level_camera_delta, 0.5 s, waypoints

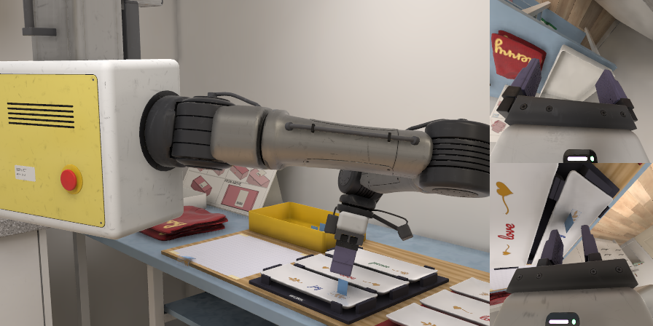R 178 400 1133, -26 94 -22, -14 -26 -96, 33. L -444 239 1647, 0 100 0, -85 0 53, 94. Base. Camera 475, 0 17 99, 100 1 0

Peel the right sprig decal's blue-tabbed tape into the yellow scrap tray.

R496506504497574473481 L500500500 B500500500
